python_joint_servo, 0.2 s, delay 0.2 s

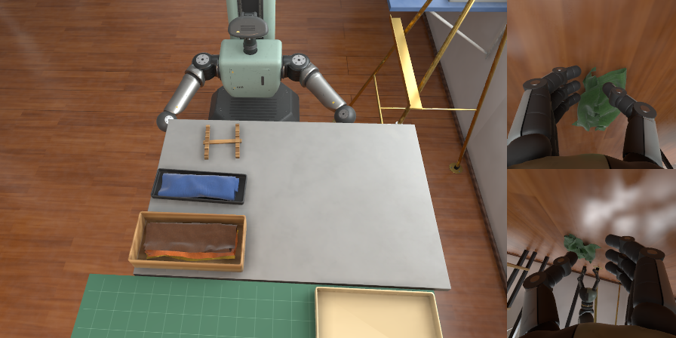R joints 81 30 -123 87 -11 3 -40, 587 -19 93, 24 62 -75, -95 0 -31, 40, tips 0 -30 145, 23 28 146, 0 28 147, -23 28 147. L joints 82 43 -117 69 -45 5 -61, 628 352 66, 18 -10 -98, 98 -1 18, 32, tips 0 25 145, 23 -23 147, 0 -24 147, -23 -23 147. Torso joints 55. Base. Camera 1513 134 1870, -54 -6 -84, -5 100 -4
right.servo_j([1.411, 0.527, -2.152, 1.516, -0.190, 0.057, -0.706])
right.gripper.move(0.040)
right.move_thumb(0.000, -0.030, 0.145)
right.move_index(0.023, 0.028, 0.146)
right.move_middle(0.000, 0.028, 0.147)
right.move_ring(-0.023, 0.028, 0.147)
left.servo_j([1.434, 0.756, -2.038, 1.213, -0.794, 0.088, -1.066])
left.gripper.move(0.032)
left.move_thumb(0.000, 0.025, 0.145)
left.move_index(0.023, -0.023, 0.147)
left.move_middle(0.000, -0.024, 0.147)
left.move_ring(-0.023, -0.023, 0.147)
torso.move(0.055)
base.move(0.000, 0.000, 0.000)

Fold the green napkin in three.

right.gripper.move(0.041)
left.servo_j([1.421, 0.689, -2.051, 1.133, -0.832, 0.101, -1.056])
left.gripper.move(0.030)
left.move_thumb(0.000, 0.024, 0.145)
left.move_middle(0.000, -0.023, 0.147)
left.move_ring(-0.023, -0.023, 0.146)
